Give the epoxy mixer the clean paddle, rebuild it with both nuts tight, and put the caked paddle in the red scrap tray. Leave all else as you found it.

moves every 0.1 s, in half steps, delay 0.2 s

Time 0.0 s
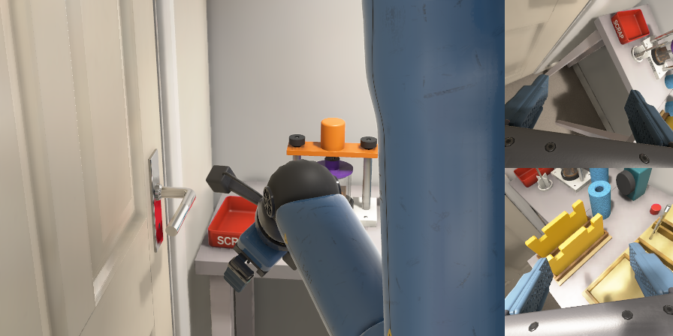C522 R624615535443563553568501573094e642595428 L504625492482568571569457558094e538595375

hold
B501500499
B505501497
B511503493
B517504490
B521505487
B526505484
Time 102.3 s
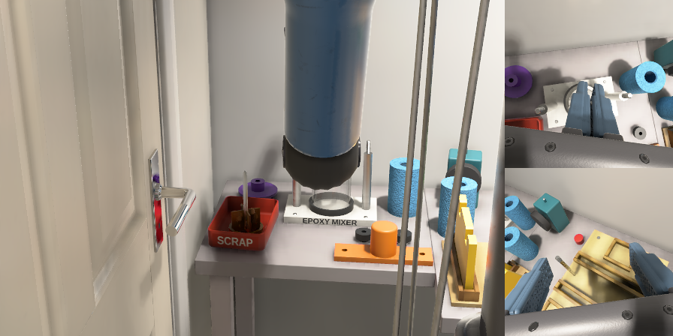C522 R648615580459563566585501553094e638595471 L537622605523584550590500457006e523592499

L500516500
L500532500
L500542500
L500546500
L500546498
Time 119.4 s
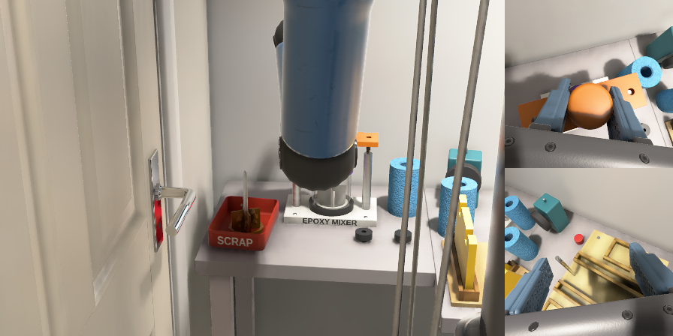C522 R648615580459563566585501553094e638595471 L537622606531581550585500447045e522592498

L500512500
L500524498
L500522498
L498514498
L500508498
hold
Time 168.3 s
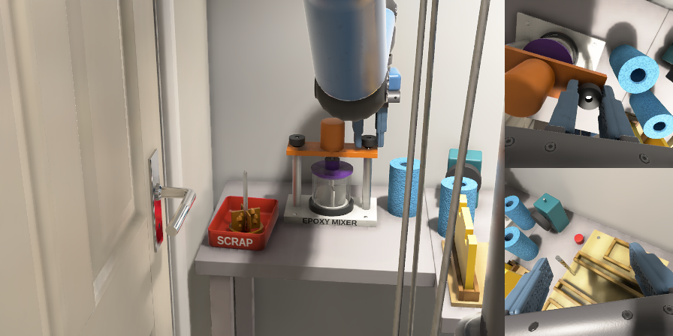C522 R648615580459563566585501553094e638595471 L551629601500600500600500500027e534578523

hold
L502500500500492500500
L502498498500454500500
L500498498500412500500
L498498500500394500500
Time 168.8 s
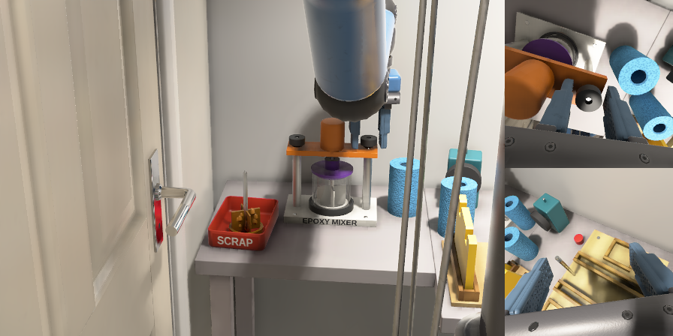C522 R648615580459563566585501553094e638595471 L551630601500600500600500507038e534578523

L498498500500390500500
L500498500500390500500
L500500500500390500500
L500500500500390500500
L500498500500390500500
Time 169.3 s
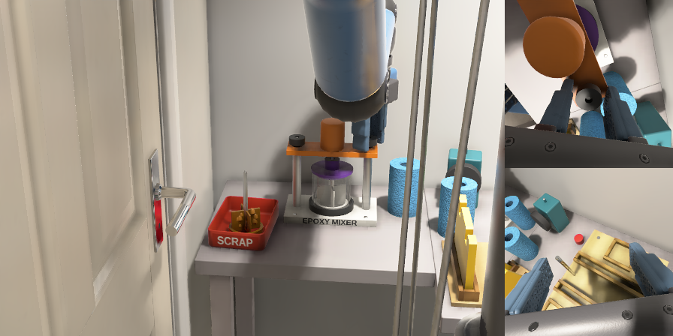C522 R648615580459563566585501553094e638595471 L551630601500600500547500588038e534578523

L500498500500392500500
L500500498500392500500
L500500498500390498500
L500498500500390498500
L500498500498390500500
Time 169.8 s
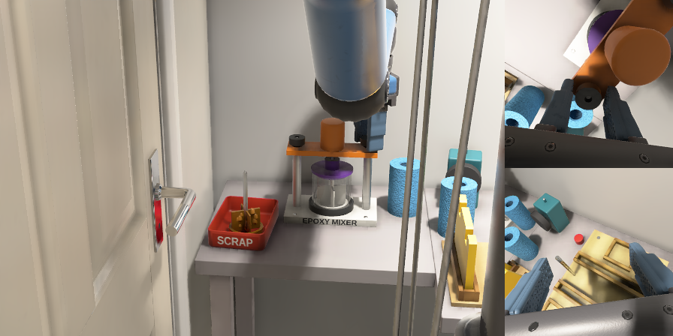C522 R648615580459563566585501553094e638595471 L551630601500600500448500585038e534578523

L500500500498392500500
L500500500500390500500
L500498500500390500500
L500498498500390500500
L500498498500390500500
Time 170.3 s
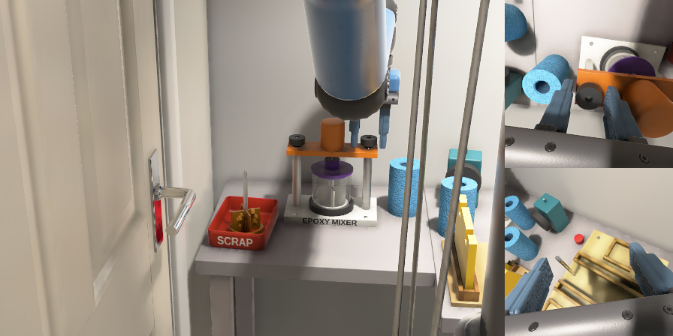C522 R648615580459563566585501553094e638595471 L551629601500600500400500497038e534577523

L500500498500390500500
L500500500500392500500
L500500500500392500500
L500498500500390500500
L500498500500390500500
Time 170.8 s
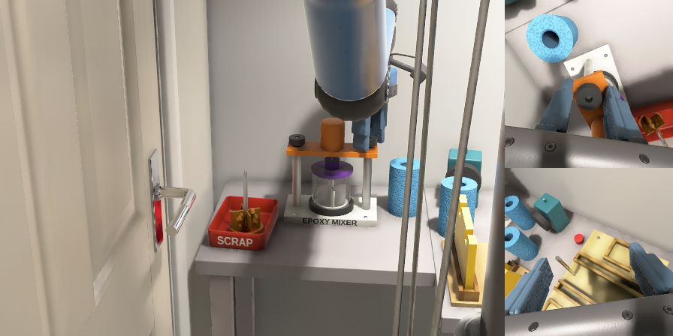C522 R648615580459563566585501553094e638595471 L551629601500600500452500412038e534577523

L500498500500390500500
L500500498500390500500
L500500498500390500500
L500500500500392500500
L500498500500400500500
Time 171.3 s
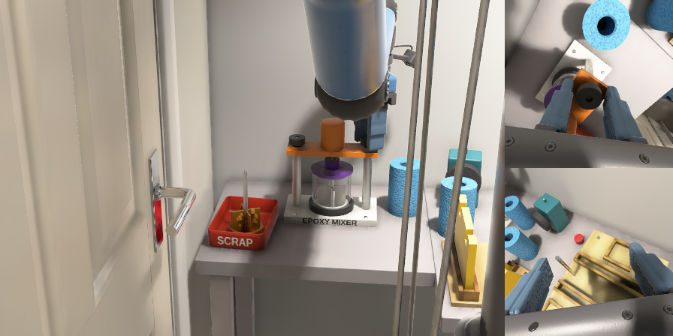C522 R648615580459563566585501553094e638595471 L551629601500600500553500415038e534577523

L500498500500436500500
hold
hold
hold
L500500500500500500462
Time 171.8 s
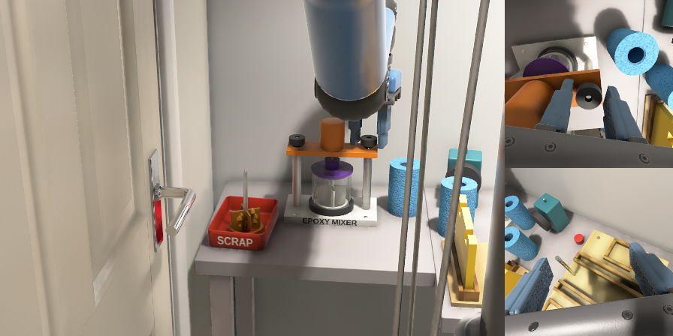C522 R648615580459563566585501553094e638595471 L551629601500600500591500459038e534577523

hold
hold
hold
hold
hold
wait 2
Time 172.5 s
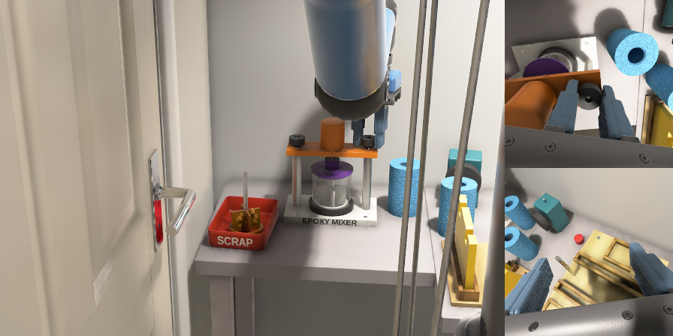C522 R648615580459563566585501553094e638595471 L551629601500600500591499459028e534577523

L500498498500546500500
L500498498502592500500
L500498498502608500500
L500498498500610500500
L500498500500610500500
L500498500502610500500
